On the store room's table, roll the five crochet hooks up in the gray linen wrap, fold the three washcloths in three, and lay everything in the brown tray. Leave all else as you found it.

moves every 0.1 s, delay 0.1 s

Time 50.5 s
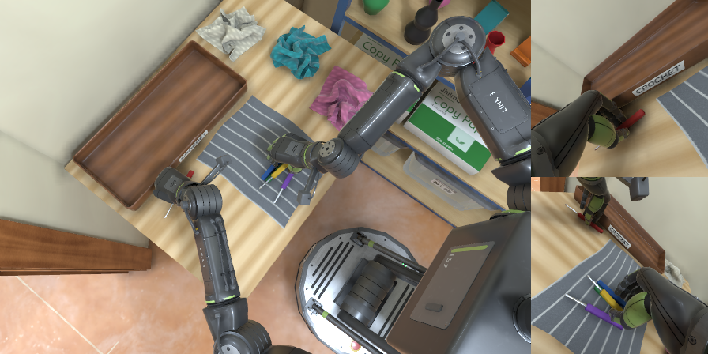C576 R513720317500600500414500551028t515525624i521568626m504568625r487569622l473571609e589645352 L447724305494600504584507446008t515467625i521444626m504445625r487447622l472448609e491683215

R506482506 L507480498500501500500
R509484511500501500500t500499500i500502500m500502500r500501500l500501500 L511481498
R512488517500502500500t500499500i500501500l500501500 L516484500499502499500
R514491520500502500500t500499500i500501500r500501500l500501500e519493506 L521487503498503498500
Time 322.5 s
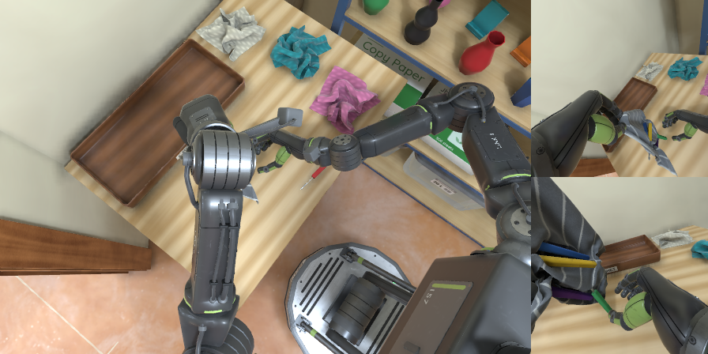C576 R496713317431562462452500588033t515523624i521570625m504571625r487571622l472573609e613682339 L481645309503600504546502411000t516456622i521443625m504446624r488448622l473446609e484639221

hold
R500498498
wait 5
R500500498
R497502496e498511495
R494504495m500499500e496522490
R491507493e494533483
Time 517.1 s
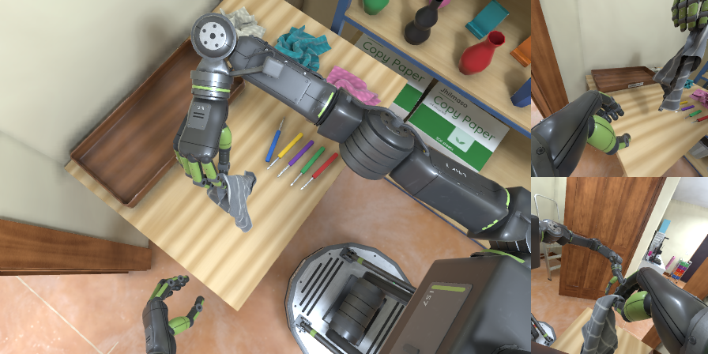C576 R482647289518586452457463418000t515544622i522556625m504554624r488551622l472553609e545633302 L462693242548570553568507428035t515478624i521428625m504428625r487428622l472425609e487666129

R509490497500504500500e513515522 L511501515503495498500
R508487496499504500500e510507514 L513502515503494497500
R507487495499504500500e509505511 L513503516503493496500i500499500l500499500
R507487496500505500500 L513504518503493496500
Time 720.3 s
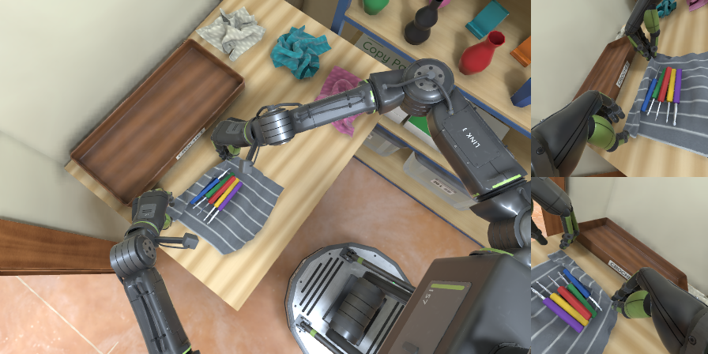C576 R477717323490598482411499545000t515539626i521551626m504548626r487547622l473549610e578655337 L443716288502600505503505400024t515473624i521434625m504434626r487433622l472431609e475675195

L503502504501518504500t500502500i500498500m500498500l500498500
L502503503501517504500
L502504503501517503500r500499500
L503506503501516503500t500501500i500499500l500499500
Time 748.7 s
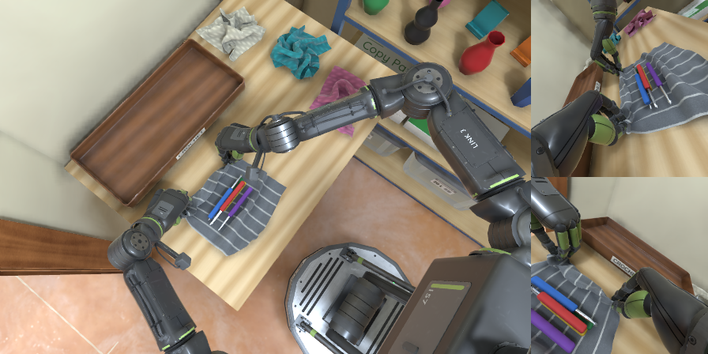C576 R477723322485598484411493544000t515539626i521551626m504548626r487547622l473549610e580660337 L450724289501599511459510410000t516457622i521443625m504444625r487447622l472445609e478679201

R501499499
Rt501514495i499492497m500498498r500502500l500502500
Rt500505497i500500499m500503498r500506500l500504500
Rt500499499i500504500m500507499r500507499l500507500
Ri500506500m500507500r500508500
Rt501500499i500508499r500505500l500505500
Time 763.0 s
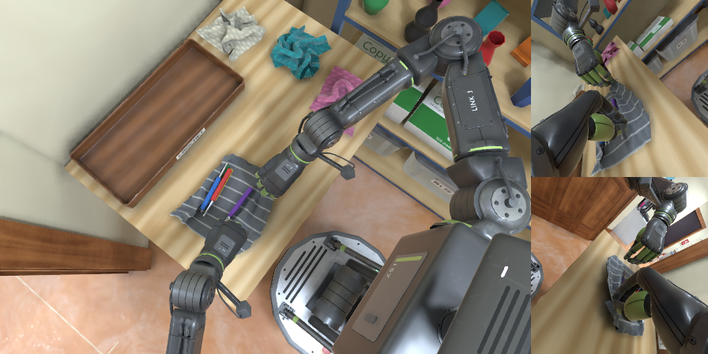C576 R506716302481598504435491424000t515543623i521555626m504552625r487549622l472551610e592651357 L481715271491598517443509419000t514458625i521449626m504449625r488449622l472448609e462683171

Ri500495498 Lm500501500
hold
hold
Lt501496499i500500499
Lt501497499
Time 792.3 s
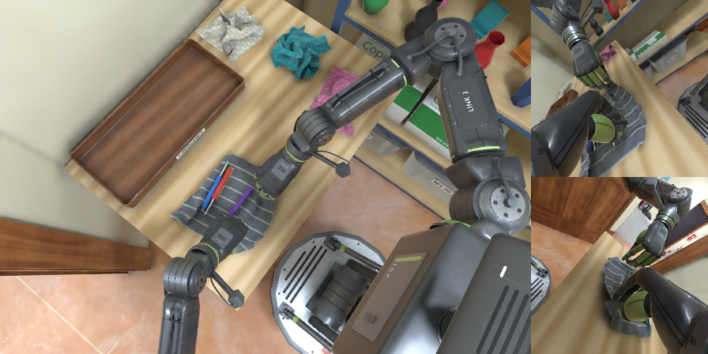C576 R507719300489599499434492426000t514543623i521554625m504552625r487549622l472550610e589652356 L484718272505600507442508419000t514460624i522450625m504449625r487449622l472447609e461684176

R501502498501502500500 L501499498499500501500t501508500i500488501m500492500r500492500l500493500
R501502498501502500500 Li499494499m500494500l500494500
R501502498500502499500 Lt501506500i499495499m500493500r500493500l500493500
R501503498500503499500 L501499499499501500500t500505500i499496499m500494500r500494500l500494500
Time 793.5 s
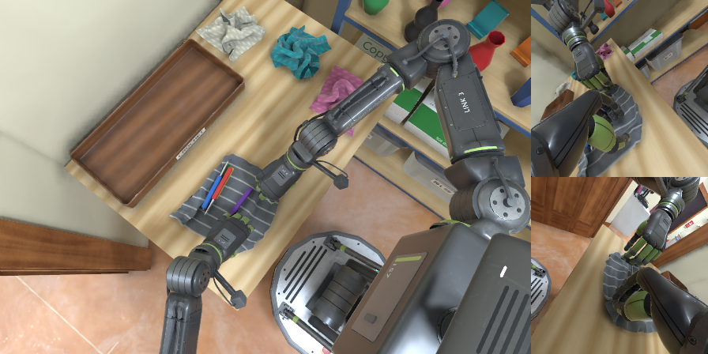C576 R508723299492600502426495433000t514543623i521554625m504552625r487549622l472550610e587653356 L485719270503600504440504420034t515478624i521429625m504429625r487428622l472426609e461684177

R501501499500502499500 L503513498
R501501499 L503512499500501500500
R501501498501502500500 L503511499
R501501498 L502508499
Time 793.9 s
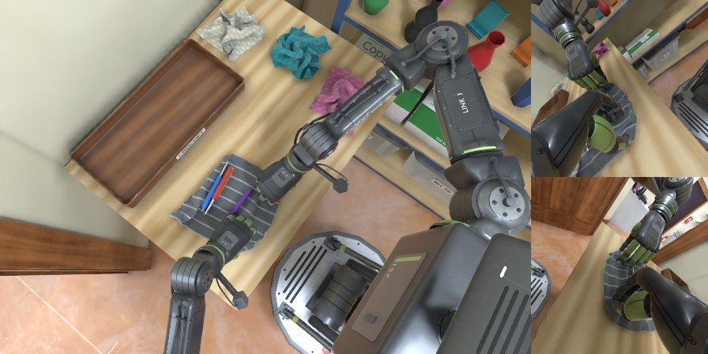C576 R508724298493600503424496435000t514543623i521554625m504552625r487549622l472550610e587654356 L487724269503600503439504421036t515478624i521428625m504428625r487428622l472425609e462686176

L501504499
hold
hold
Lt501501501
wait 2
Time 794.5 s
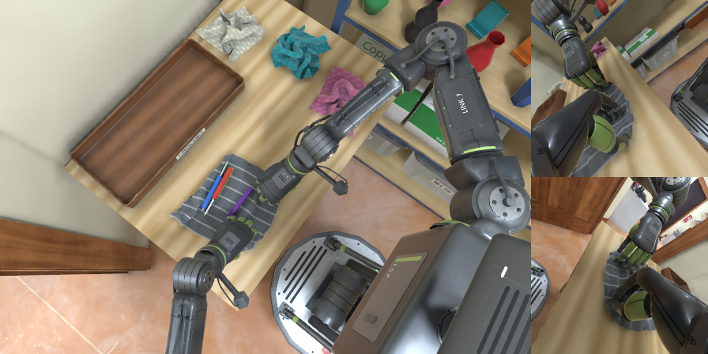C576 R508725298493600503423497436000t514543623i521554625m504552625r487549622l472550610e587654356 L487727269503600503438504421035t515478624i521428625m504428625r487428622l472425609e463687176

hold
Lt501498500i500501500r500506500l500506500
L501501500t501492499i500504500m500502500
L502501500t501487497i500507498m500503499
L502501501t501485496i499508498m500504499l500502500
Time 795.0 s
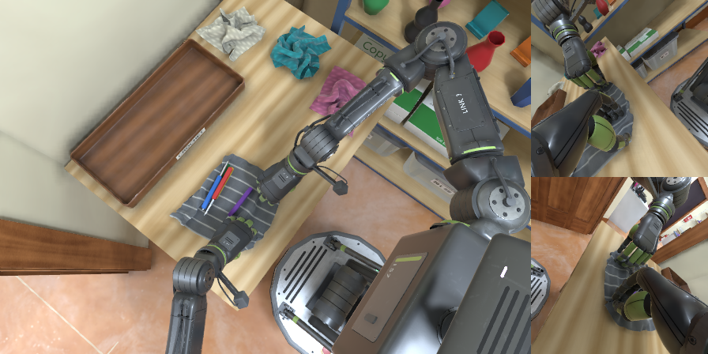C576 R508725298493600503423497436000t514543623i521554625m504552625r487549622l472550610e587654356 L487727269503600503438504421030t515475624i521430625m504429625r487433622l472430609e463687176

L502501501501501500500t501489497m500504499r500502500l500502500
L502500501i500504500l500502500
L502499500501500500500m500502500r500502500l500502500
L502498500t500498500i500503500m500502500r500503500l500503500
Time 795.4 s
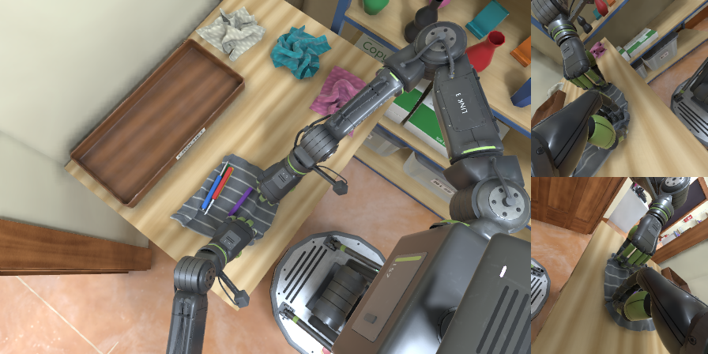C576 R508725298493600503423497436000t514543623i521554625m504552625r487549622l472550610e587654356 L487727270503600504438505422012t516462621i521437624m504433624r487435622l472433610e463688177

L501499500501500499500t500497500m500503500
L501499501i500502500r500503500l500503500
L502499501t500497500i500502500m500503500
Li500503500r500502500l501503500
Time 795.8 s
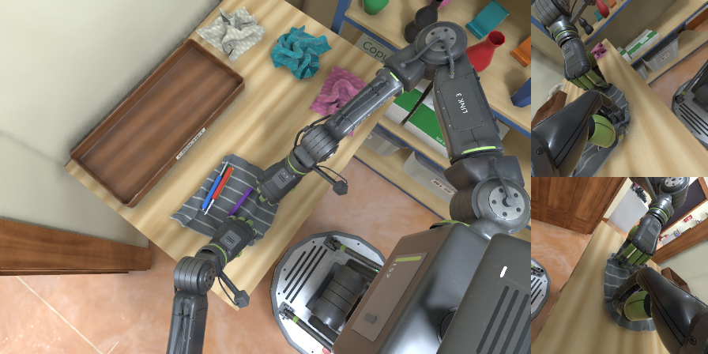C576 R508725298493600503423497436000t514543623i521554625m504552625r487549622l472550610e587654356 L488727271504600505438506422006t516459621i521440624m504436624r487438622l472436610e463688176

L502499500501500500500t500497500m500502500r500502500
Li500503499m500503500r500503500l500503500
L501499500501500499500t500497499
L501499501t500497499i500503499m500503500r500503500l500502500
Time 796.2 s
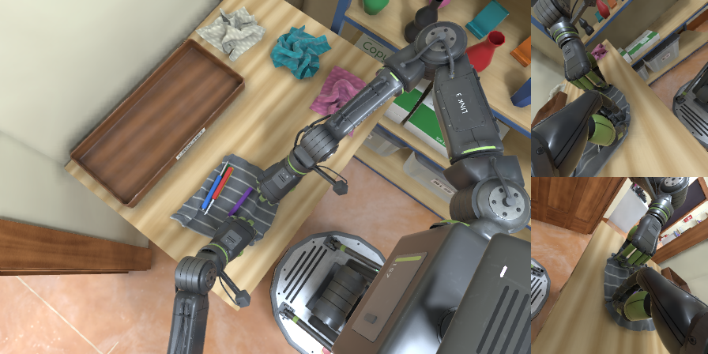C576 R508725298493600503423497436000t514543623i521554625m504552625r487549622l472550610e587654356 L488727271505600506438508422001t516457621i521442623m504440624r487441622l472439610e463688176

Ll500502500
hold
Lt500497499i500504500r500501500
Lm500501500l500501500
Lt500496499i500504499
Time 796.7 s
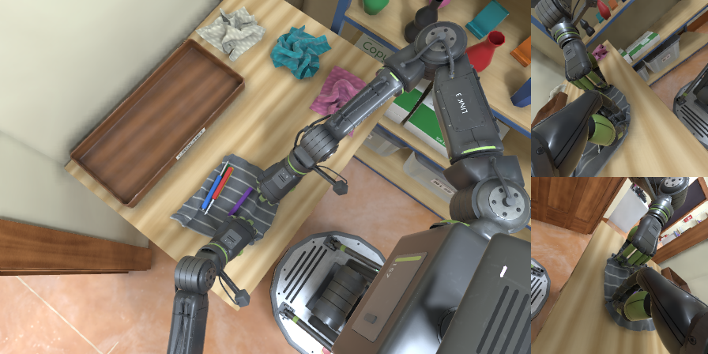C576 R508725298493600503423497436000t514543623i521554625m504552625r487549622l472550610e587654356 L488727271505600506438508422000t516457621i521443624m504441624r487443622l472441610e463689177

Lm500502500r500501500l500501500
Lt500495499i500504499r500502500l500501500
Ll500501500
Li500506499l500502500
Lt500494498i499506498m500502500r500501500
L501500499r500501500
Li499506498r500502500l500501500
L500500499i500507498
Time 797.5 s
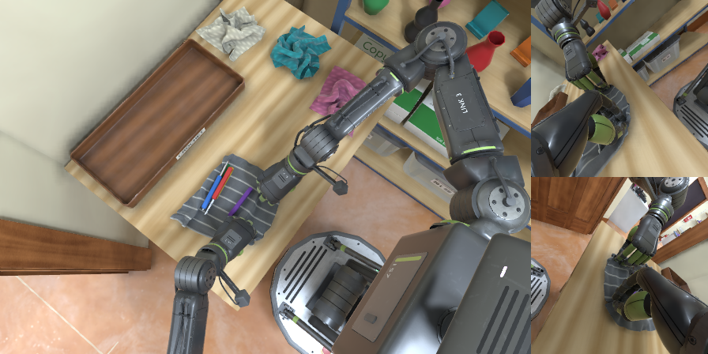C576 R508725298493600503423497436000t514543623i521554625m504552625r487549622l472550610e587654356 L488727271505600506438508422000t516456622i521443625m504444624r487446622l472444610e463689177

L500500499
Lt501493498l501501500
Lm501501500
hold
Li499508497m500502499r500501500l500501500
Lt500493497
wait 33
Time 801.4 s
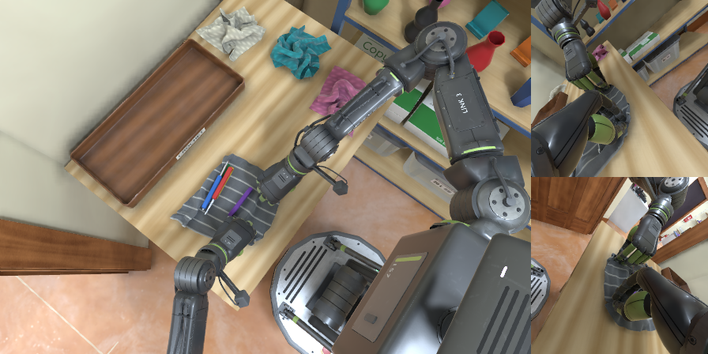C576 R508725298493600503423497436000t514543623i521554625m504552625r487549622l472550610e587654356 L488727271505600506438508422000t516456622i521443625m504445624r487448622l473446610e463688176

hold
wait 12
R501497500499500499500 L501498500500499501500
R500495500499499499500 L501495500
R500492500500498499500 L500492500500499502500
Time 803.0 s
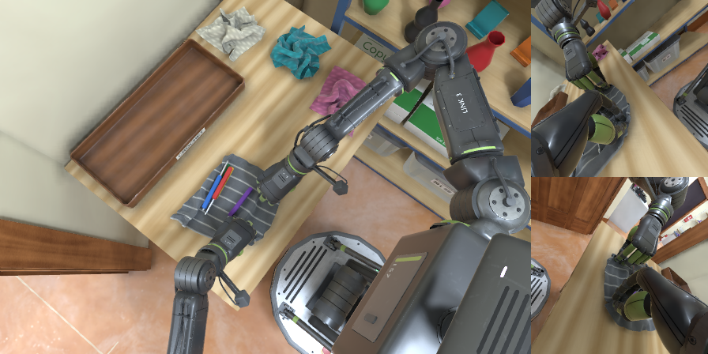C576 R508724298494600502423497436000t514543623i521554625m504552625r487549622l472550610e587654356 L488727271504600506439508421000t516456622i521443625m504445624r487448622l473446610e463688177

R500491500500498499500 L499490500500499502500
R499490500499498499500 L499489500500498502500
R499490501499499499500 L499488500
R498489502499500498500 L499487501500499502500
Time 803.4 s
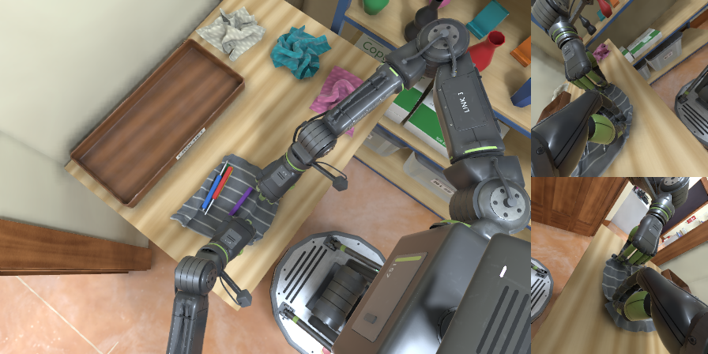C576 R508721298495600501425497434000t514543623i521554625m504552625r487549622l472550610e586651356 L488723271502600506440506420000t516456622i521443625m504445624r487448622l473446610e462686177

R498489502499500498500e497491499 L498487502
R496489502499499498500 L497487502
R495489503498500498500 L496487502500500499500
R494489504498500498500 L495487503499500498500
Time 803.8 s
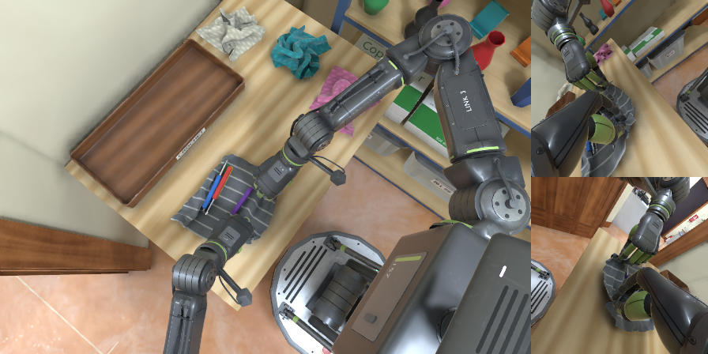C576 R506717299498600500425498433000t514543623i521554625m504552625r487549622l472550610e585649356 L487718272500600506440505420000t516456622i521443625m504445624r487448622l473446610e461685178

R495489504498500498500 L493487504498500497500
R494489504498500497500 L492487505498500497500
R493490505498500497500 L492488505497500497500
R493490505498500497500 L492489505497500497500
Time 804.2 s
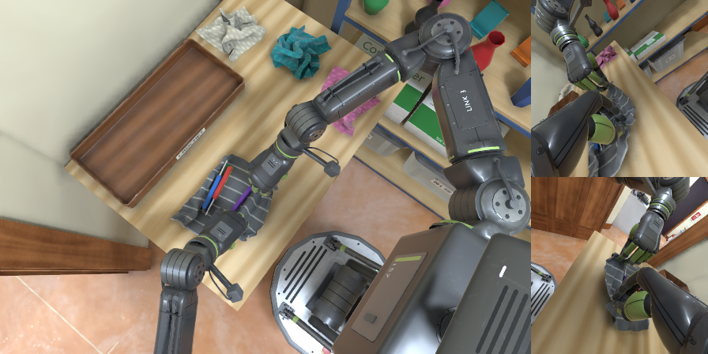C576 R503712301502600496425499434000t514543623i521554625m504552625r487549622l472550610e583648356 L483712274505600503441505420000t516456622i521443625m504445624r487448622l473446610e459682183

R493491505498500497500 L492490505497500497500
R493492505498500497500 L492490505498499496500
R493492505498500497500 L492491505498500496500
R493493505498500497500 L492492505498500497500
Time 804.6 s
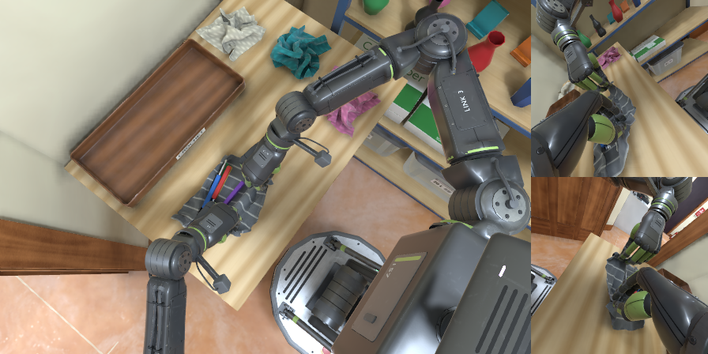C576 R501709304506600494425500434000t514543623i521554625m504552625r487549622l472550610e582648355 L480709276509600500441505419000t516456622i521443625m504445624r487448622l473446610e459681186

R493494505498500497500 L493492505498500497500
R494495504498500497500 L493493504497500497500
R495495503498500498500 L494494504498500497500
R496496503499500498500 L495496504498500498500
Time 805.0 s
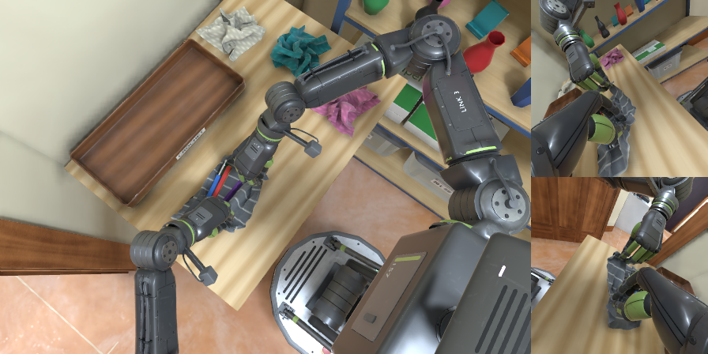C576 R498707306511599490425501434000t514543623i521554625m504552625r487549622l472550610e578648355 L477706278514599496441505419000t516456622i521443625m504445624r487448622l473446610e458679190

R497497502499500498500 L496497503
R498498501 L498498501499500499500
hold
hold
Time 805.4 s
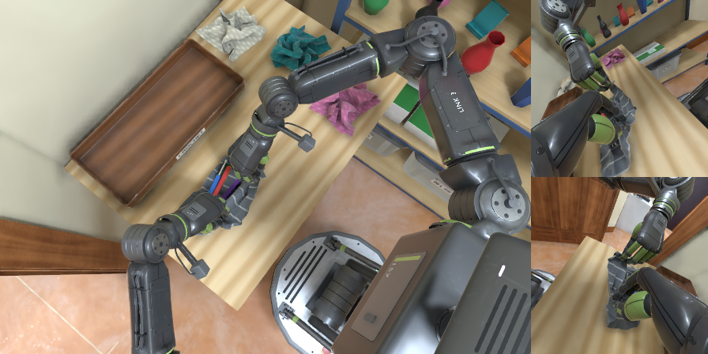C576 R496706307513598489425502433000t514543623i521554625m504552625r487549622l472550610e577648354 L475705280517598494441505419000t516456622i521443625m504445624r487448622l473446610e458678193

hold
hold
hold
hold
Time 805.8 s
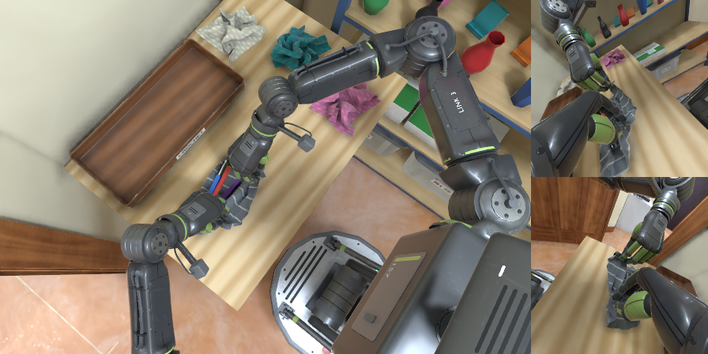C576 R496706307513599489425502433000t514543623i521554625m504552625r487549622l472550610e577648354 L475705280517598494441505419000t516456622i521443625m504445624r487448622l473446610e458678193

hold
hold
hold
hold
hold
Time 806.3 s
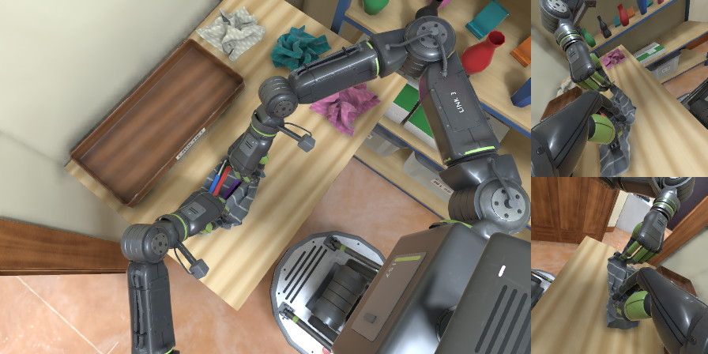C576 R496706307513599489425502433000t514543623i521554625m504552625r487549622l472550610e577648354 L475705280517598494441505419000t516456622i521443625m504445624r487448622l473446610e458678193

hold
hold
hold
hold
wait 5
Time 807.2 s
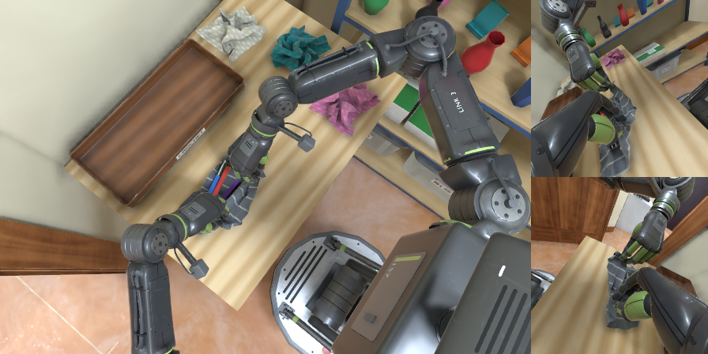C576 R496706307513599489425502433000t514543623i521554625m504552625r487549622l472550610e577648354 L475705280517598494441505419000t516456622i521443625m504445624r487448622l473446610e458678193

hold
hold
hold
hold
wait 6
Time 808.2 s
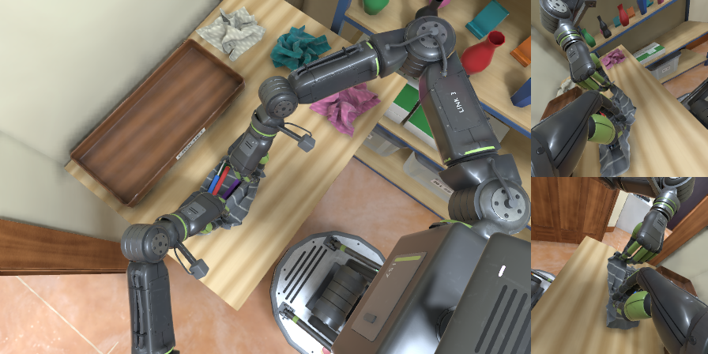C576 R496706307513599489425502433000t514543623i521554625m504552625r487549622l472550610e577648354 L475705280517598494441505419000t516456622i521443625m504445624r487448622l473446610e458678193

hold
hold
hold
hold
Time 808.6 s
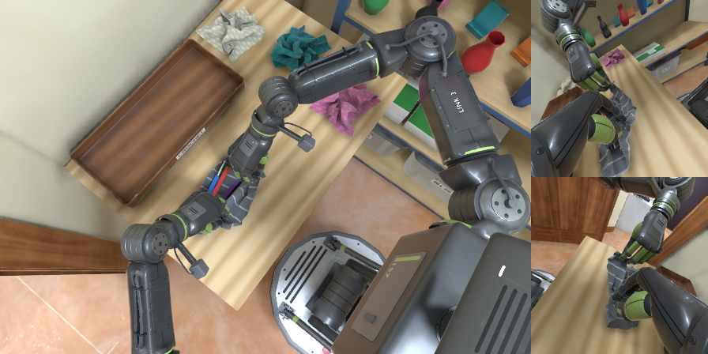C576 R496706307513599489425502433000t514543623i521554625m504552625r487549622l472550610e577648354 L475705280517598494441505419000t516456622i521443625m504445624r487448622l473446610e458678193

hold
hold
hold
hold
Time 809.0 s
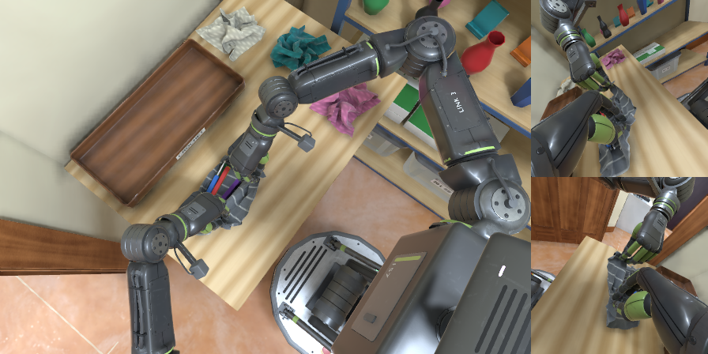C576 R496706307513599489425502433000t514543623i521554625m504552625r487549622l472550610e577648354 L475705280517598494441505419000t516456622i521443625m504445624r487448622l473446610e458678193

hold
hold
hold
hold
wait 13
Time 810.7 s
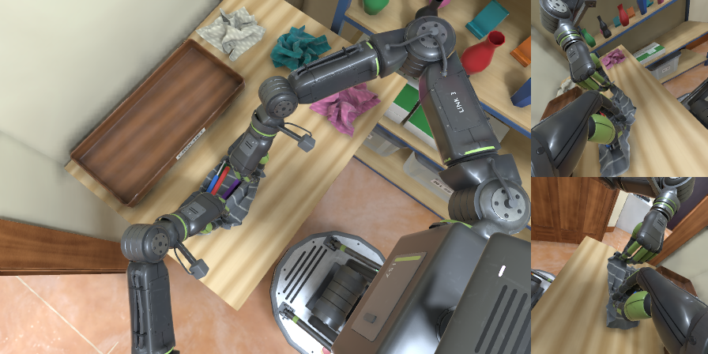C576 R496706307513599489425502433000t514543623i521554625m504552625r487549622l472550610e577648354 L475705280517598494441505419000t516456622i521443625m504445624r487448622l473446610e458678193

hold
hold
hold
hold
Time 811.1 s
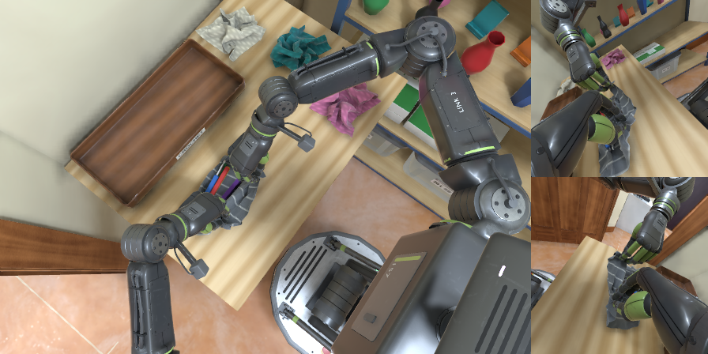C576 R496706307513599489425502433000t514543623i521554625m504552625r487549622l472550610e577648354 L475705280517598494441505419000t516456622i521443625m504445624r487448622l473446610e458678193

hold
hold
hold
hold
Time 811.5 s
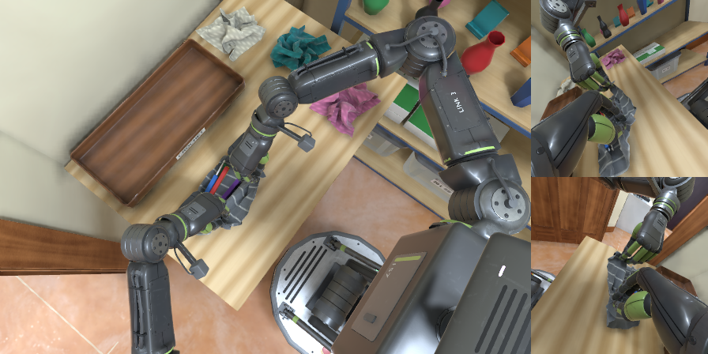C576 R496706307513599489425502433000t514543623i521554625m504552625r487549622l472550610e577648354 L475705280517598494441505419000t516456622i521443625m504445624r487448622l473446610e458678193

hold
hold
hold
hold
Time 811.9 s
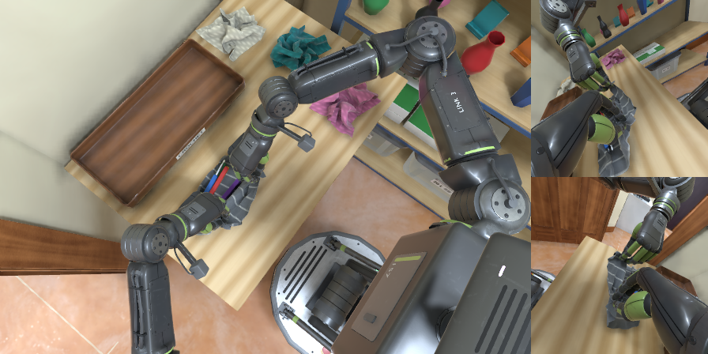C576 R496706307513599489425502433000t514543623i521554625m504552625r487549622l472550610e577648354 L475705280517598494441505419000t516456622i521443625m504445624r487448622l473446610e458678193

hold
hold
hold
hold
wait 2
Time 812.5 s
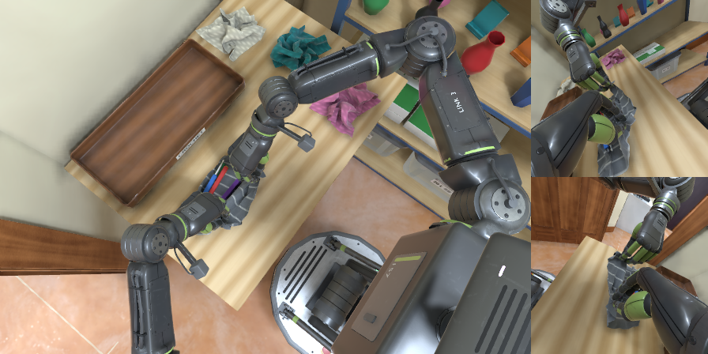C576 R496706307513599489425502433000t514543623i521554625m504552625r487549622l472550610e577648354 L475705280517598494441505419000t516456622i521443625m504445624r487448622l473446610e458678193

hold
hold
hold
hold
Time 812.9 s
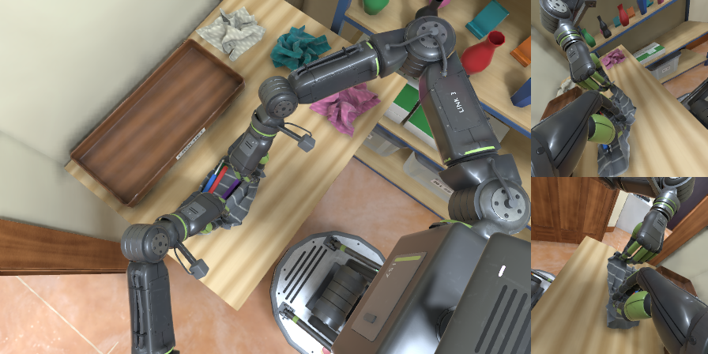C576 R496706307513599489425502433000t514543623i521554625m504552625r487549622l472550610e577648354 L475705280517598494441505419000t516456622i521443625m504445624r487448622l473446610e458678193

hold
hold
hold
hold
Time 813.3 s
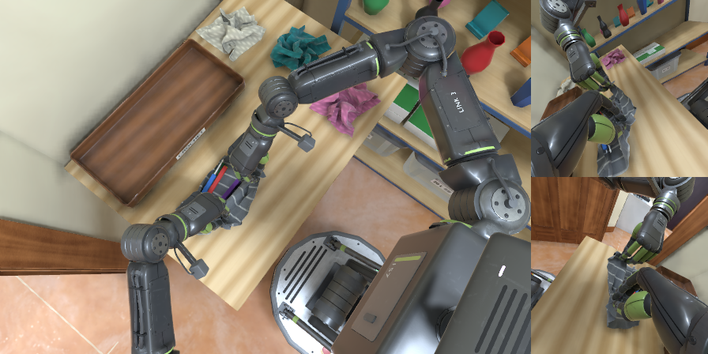C576 R496706307513599489425502433000t514543623i521554625m504552625r487549622l472550610e577648354 L475705280517598494441505419000t516456622i521443625m504445624r487448622l473446610e458678193

hold
hold
hold
hold
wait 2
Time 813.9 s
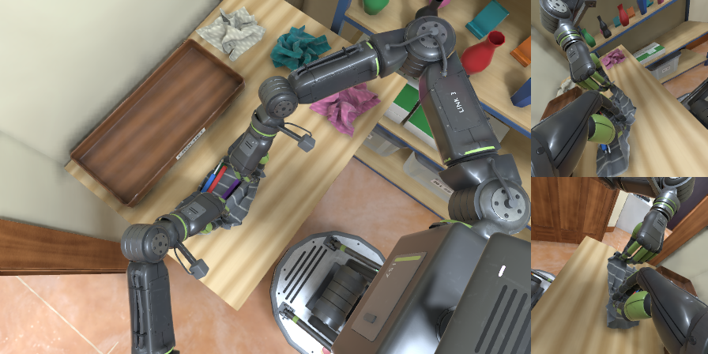C576 R496706307513599489425502433000t514543623i521554625m504552625r487549622l472550610e577648354 L475705280517598494441505419000t516456622i521443625m504445624r487448622l473446610e458678193

hold
hold
hold
hold
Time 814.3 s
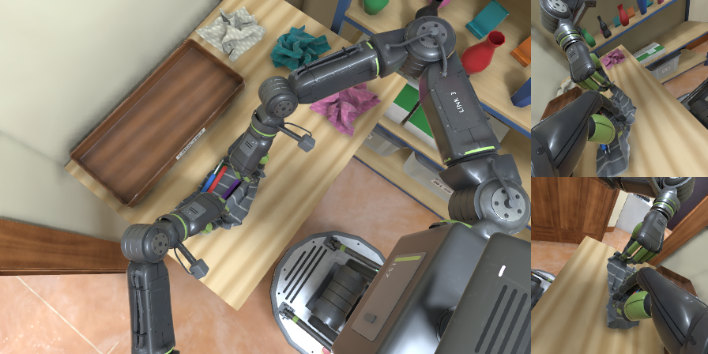C576 R496706307513599489425502433000t514543623i521554625m504552625r487549622l472550610e577648354 L475705280517598494441505419000t516456622i521443625m504445624r487448622l473446610e458678193

hold
hold
hold
hold
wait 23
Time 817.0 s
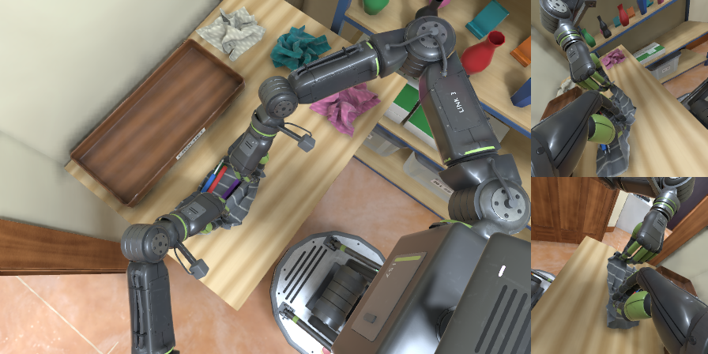C576 R496706307513599489425502433000t514543623i521554625m504552625r487549622l472550610e577648354 L475705280517598494441505419000t516456622i521443625m504445624r487448622l473446610e458678193

hold
hold
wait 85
R504500498501500501500 L503500498501500501500
R506501496501500502500e505495501 L505501496502500502500
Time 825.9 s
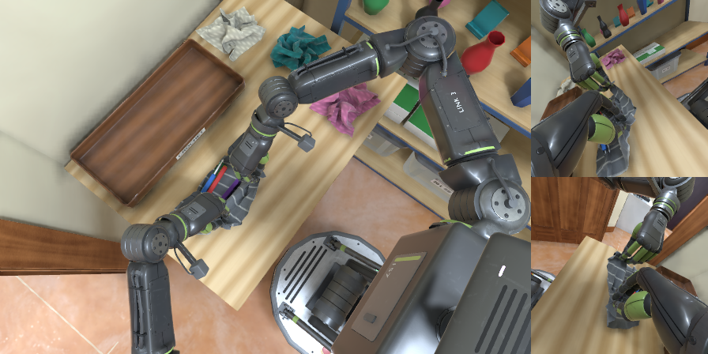C576 R496706307513599489425502433000t514543623i521554625m504552625r487549622l472550610e577648354 L475705280517598494441505419000t516456622i521443625m504445624r487448622l473446610e458678193

R508503494502500503500e507496501 L507503493502500503500e500500490
R509504493503500504500 L509504492502500503500
R510505493503500504500 L509505491503500504500
R511506493502500503500 L510507491503500504500
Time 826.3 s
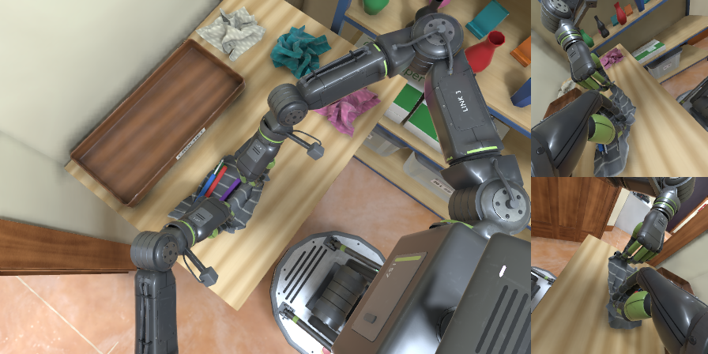C576 R500708305507599493425501434000t514543623i521554625m504552625r487549622l472550610e581647355 L478707277512599498441505419000t516456622i521443625m504445624r487448622l473446610e458679187

R511507492502500504500 L510508491503500504500
R512509492503500504500 L511509491503500503500
R512509492503500504500 L511509491503500503500
R512510492503500504500 L511510491503500504500
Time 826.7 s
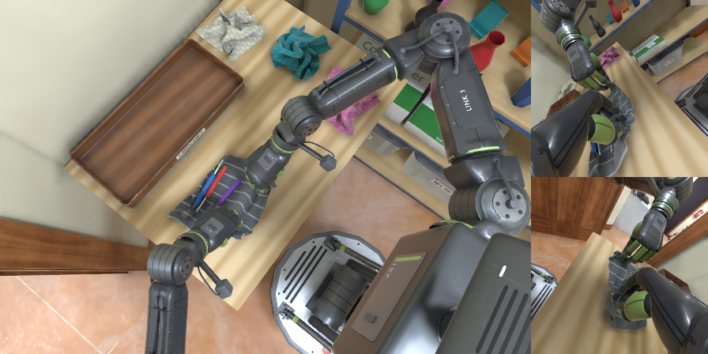C576 R504712302503600496425499434000t514543623i521554625m504552625r487549622l472550610e584647356 L482711274507600502441506419000t516456622i521443625m504445624r487448622l473446610e459681183

R511511493503500504500 L511511491503500504500
R511511493502500503500 L510511491502500503500
R510511493502500502500 L509511492502500503500
R509512494502500502500e501501500 L508512493
